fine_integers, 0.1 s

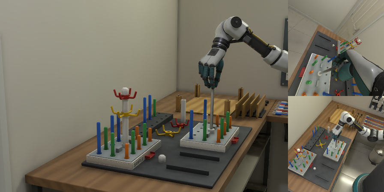R 611 -271 230, 0 0 -100, 66 75 0, 15, tips 15 32 124, 24 62 126, 6 61 125, -10 40 66, -21 39 60. Base. Camera 850 1311 541, 1 -98 -22, -100 -2 0
61069,-27116,23047,-11001,-29421,57,1495,1518,3188,12411,2407,6220,12557,620,6146,12482,-990,4001,6570,-2095,3914,5972,0,0,0

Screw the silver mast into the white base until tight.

61163,-27170,23041,-5723,-30876,44,1518,1529,3165,12416,2398,6298,12480,623,6155,12481,-994,4003,6560,-2064,3915,5993,-3,0,-3
